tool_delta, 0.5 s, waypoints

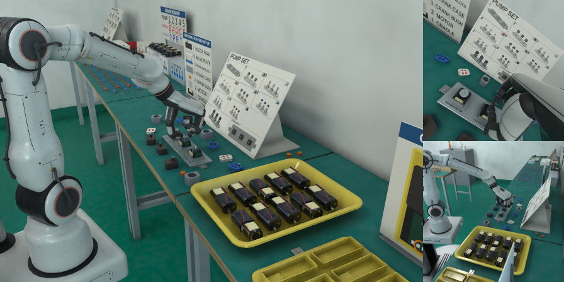R -100 540 1199, -4 100 2, 90 3 44, 6, tips 25 46 154, 26 84 157, 9 64 88, -14 61 79, -31 59 72. Base. Camera 585, -1 42 91, 100 2 0

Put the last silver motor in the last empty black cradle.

R499500507500500500494t500504498i501496498m500500500r500500499l501500500 B500500500
